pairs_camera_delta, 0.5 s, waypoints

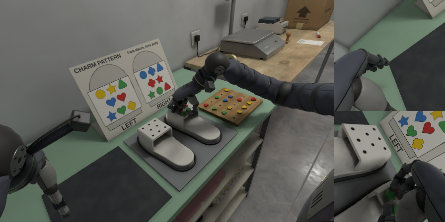R 63 14 690, 7 81 58, -98 -6 20, 17, tips 17 25 107, 17 69 108, 7 44 68, -10 41 61, -22 41 54. L -225 158 364, 10 81 58, 68 37 -63, 96, tips 15 12 123, 21 -103 125, 4 -106 126, -13 -107 121, -28 -104 102. Camera 491, -10 -81 -58

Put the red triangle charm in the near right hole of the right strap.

R: position x=+0 y=-13 z=-8 rotation rx=+0.0 ry=+0.2 rz=+0.1 grip=+1 thumb thumb_x=+0 thumb_y=+0 thumb_z=+0 index index_x=+0 index_y=+0 index_z=+0 middle middle_x=-1 middle_y=+0 middle_z=+5 ring ring_x=+0 ring_y=+0 ring_z=+5 little little_x=+1 little_y=-1 little_z=+5 | L: position x=+0 y=+0 z=+0 thumb thumb_x=+0 thumb_y=-1 thumb_z=+0 index index_x=+0 index_y=-1 index_z=+0 middle middle_x=+0 middle_y=+0 middle_z=+0 ring ring_x=+0 ring_y=+0 ring_z=+0 little little_x=+0 little_y=+0 little_z=+0
